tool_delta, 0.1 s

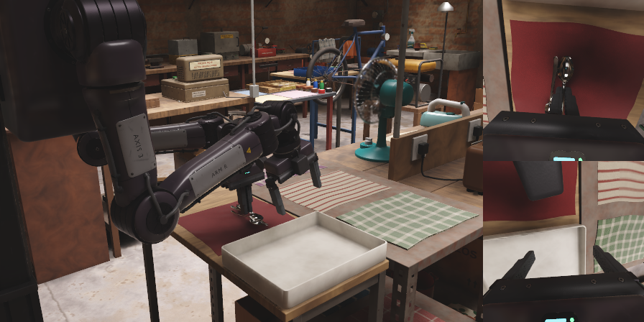R 121 405 989, 25 95 18, 77 -31 56, 110. L -4 491 1117, 8 100 -1, -81 6 -59, 5. Base. Camera 526, -1 30 95, 100 3 0

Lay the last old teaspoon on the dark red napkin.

R500500500 L499500506499500500495 B500500500
